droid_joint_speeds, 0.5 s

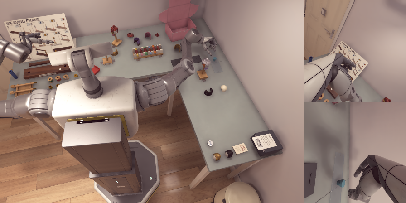R joints 44 40 -19 37 -10 -75 33, 655 -733 882, -49 -51 -71, 70 -72 3, 23, tips 14 23 134, 17 78 135, 7 47 80, -11 43 72. L joints 8 74 22 132 -122 71 -62, 542 338 1198, 66 -62 -43, -63 -76 14, 104, tips 9 10 133, 25 -112 135, 6 -113 135, -11 -113 131. Torso joints 741. Base. Camera -411 -188 1954, 53 -4 -85, -9 -100 -1

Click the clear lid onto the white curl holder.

[0.08, -0.03, -0.07, -0.33, 0.02, 0.22, 0.09, 0.78, 0.000, 0.000, 0.000, 0.000, 0.000, 0.000, 0.000, 0.000, 0.000, 0.000, 0.000, 0.000, 0.00, 0.00, 0.00, 0.00, 0.00, 0.00, 0.00, 0.00, 0.000, 0.000, 0.000, 0.000, 0.000, 0.000, 0.000, 0.000, 0.000, 0.000, 0.000, 0.000, 0.000, 0.000, 0.000, 0.000]
